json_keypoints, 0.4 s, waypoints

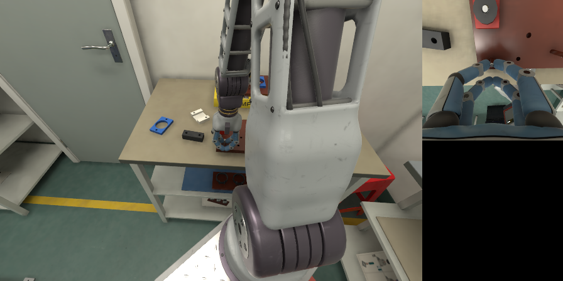R 595 -171 47, 1 0 -100, -68 -74 -1, 3, tips 18 -11 146, 18 9 146, -18 6 146, -18 -6 146. Base. Camera 287 141 543, 52 -42 -74, -63 -78 0
{"arm": {"points": [594.4, -171.2, 166.7, 603.3, -162.7, 46.8, 587.5, -179.9, 46.6], "thumb": [18.2, -10.6, 146.2], "index": [18.4, 8.8, 146.3], "middle": [-18.4, 5.6, 146.4], "ring": [-18.4, -5.8, 146.5]}, "base": [0.0, 0.0, 0.000]}

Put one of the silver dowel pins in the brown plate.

{"arm": {"points": [594.2, -171.1, 161.5, 602.1, -163.8, 41.6, 588.6, -178.6, 41.4], "thumb": [18.2, -3.9, 143.0], "index": [18.4, -0.6, 142.6], "middle": [-18.4, -5.5, 141.1], "ring": [-18.4, 5.0, 141.4]}, "base": [0.1, 0.1, 0.000]}
